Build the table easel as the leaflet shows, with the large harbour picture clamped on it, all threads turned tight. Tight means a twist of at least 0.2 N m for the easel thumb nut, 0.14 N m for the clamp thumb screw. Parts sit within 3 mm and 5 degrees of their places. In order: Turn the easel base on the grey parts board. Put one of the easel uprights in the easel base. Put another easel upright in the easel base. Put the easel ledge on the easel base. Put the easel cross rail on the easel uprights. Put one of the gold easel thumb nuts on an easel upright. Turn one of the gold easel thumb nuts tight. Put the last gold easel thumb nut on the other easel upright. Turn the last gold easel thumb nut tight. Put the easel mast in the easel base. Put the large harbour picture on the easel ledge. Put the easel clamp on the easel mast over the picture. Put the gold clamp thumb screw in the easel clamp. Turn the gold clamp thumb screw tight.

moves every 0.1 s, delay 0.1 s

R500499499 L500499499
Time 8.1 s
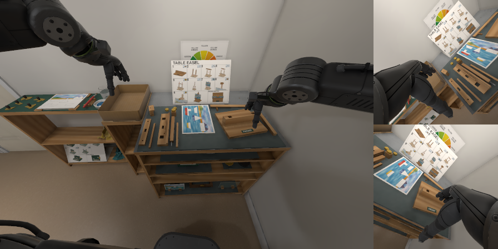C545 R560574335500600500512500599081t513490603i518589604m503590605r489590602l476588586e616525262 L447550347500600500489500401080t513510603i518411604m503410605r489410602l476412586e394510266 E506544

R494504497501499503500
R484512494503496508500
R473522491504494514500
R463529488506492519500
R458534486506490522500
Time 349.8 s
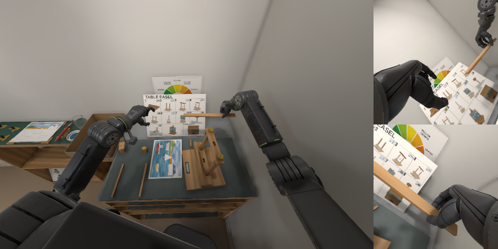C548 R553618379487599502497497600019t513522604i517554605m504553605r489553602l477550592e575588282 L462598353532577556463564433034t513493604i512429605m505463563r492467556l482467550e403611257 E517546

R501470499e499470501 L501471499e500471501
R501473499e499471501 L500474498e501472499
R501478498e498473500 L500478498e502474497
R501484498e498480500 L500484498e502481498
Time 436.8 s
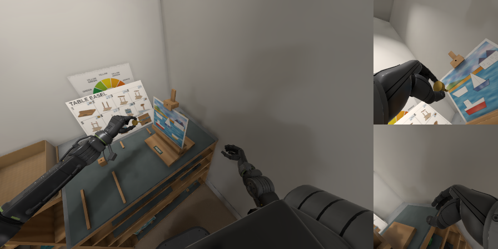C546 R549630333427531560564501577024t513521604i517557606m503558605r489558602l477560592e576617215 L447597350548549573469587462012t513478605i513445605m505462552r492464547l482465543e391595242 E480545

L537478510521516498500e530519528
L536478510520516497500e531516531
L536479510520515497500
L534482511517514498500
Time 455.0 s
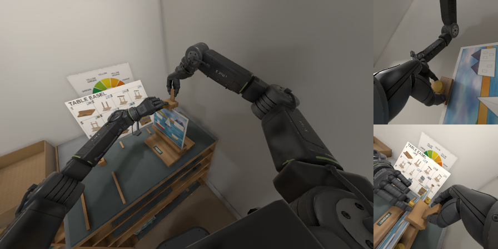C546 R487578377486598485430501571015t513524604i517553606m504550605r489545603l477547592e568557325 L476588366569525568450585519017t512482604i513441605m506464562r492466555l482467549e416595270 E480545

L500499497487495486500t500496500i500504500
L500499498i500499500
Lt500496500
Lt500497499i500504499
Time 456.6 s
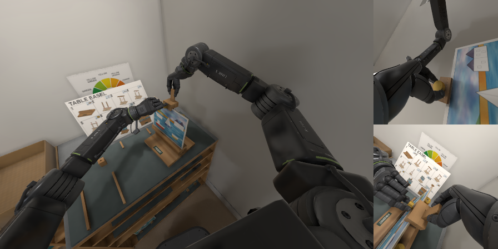C546 R487578377486598485430501571016t513524604i516554606m504550605r489545603l477546592e568557325 L476588366569524569431552551010t513476604i512444605m506464553r492466549l482467544e417585277 E480545

L499499499533512534500
L500499499532512534500
Rt502522492i498485495m500493497r500498500l500498500 L500500498532512534500
L500500498532512534500
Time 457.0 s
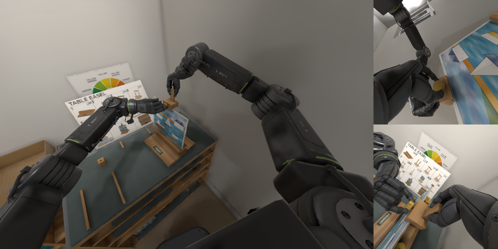C546 R487578377486598485430501571012t513526604i520551606m503550605r489545603l477546592e568557325 L476588366569524569428510569010t511476604i515444605m506463553r492465548l482466543e417576280 E480545

L500500498533512534500
Ri497483493m501498499 L500500498533512534500
L499500499533512533500t505480493r499499499l500499499e492475501
Rt504522492i497484494 L499500499532512533500
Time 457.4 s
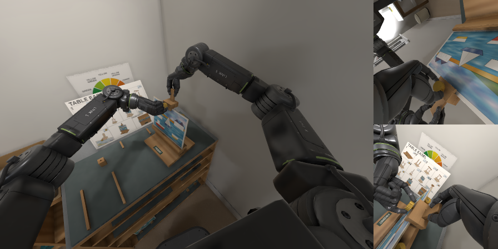C546 R487578377486598485430501571010t512526604i519551606m503546604r489543603l477545592e568557325 L476588366569524569442461571010t511477604i515444605m506463553r492465547l482466543e415569281 E480545

L499500499532512533500
L499500498532511534500
L499500498533511534500
L499500498533512534500
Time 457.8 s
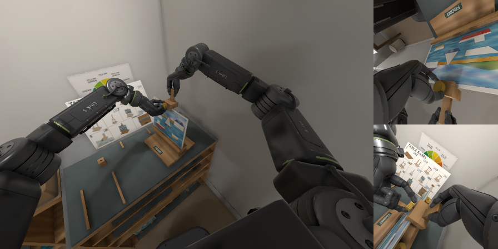C546 R487578377486598485430501571010t512527604i519552607m503547604r489543603l477545592e568557325 L476589366569524569472422556011t512478604i515445605m506463553r491464547l481465542e411562281 E480545

L499500499532512533500t505478493
L500499499531512532500
L499499499525509526500
L500499499518506518500t502483495i501514495
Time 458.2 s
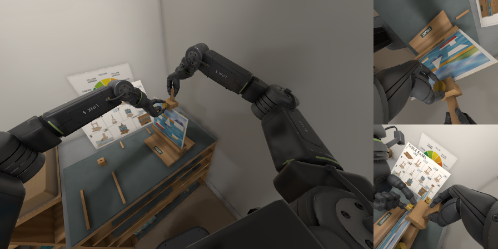C546 R487578377486598485430501571010t513527604i519553607m503547604r489543603l477545592e568557325 L476589366569524568508404526011t514478604i515445605m506463553r491464547l481465542e408556279 E480545

Ri498482493m501498500 L499499499510503510500t500494499i500505499
L499500499502501502500t498501500i500499500
L499500499486495487500t498501500
L499500498470490471500t499502500i501499500
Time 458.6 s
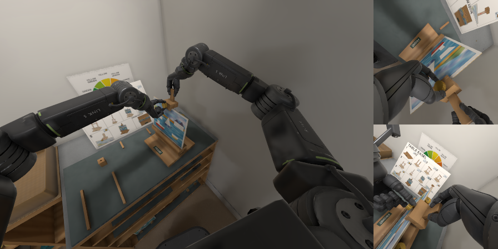C546 R487578377486598485430501571010t513527604i520553607m503547605r489543603l477545592e568557325 L476589366569524568519403514013t515479604i515443606m506463553r491464547l481465542e408555279 E480545

L500499498458485458500t500502500i501498500
L501499498453483451500t500505500i500495500m500500501r500501501l500500501
L500499498451483449500i499495500m500501505r501502503l501502502
L500499498450482448500i498496500m500501506r500501505l500501503
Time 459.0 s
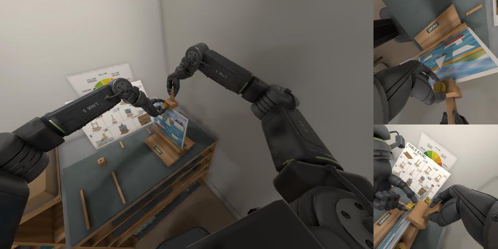C546 R487578377486598485430501571010t513527604i520552607m503547605r489543603l477545592e568557325 L476589366568525569476419553019t513483604i515440606m506463554r491465547l481465543e412563281 E480545

L499499498450482448500t499500500i498498500m500501506l501502505
L500499498450482447500m500500505r500500502
Ri497481493m500499500 L499499499450482447500r500499503l500500503
L499499499450482447500l500500501
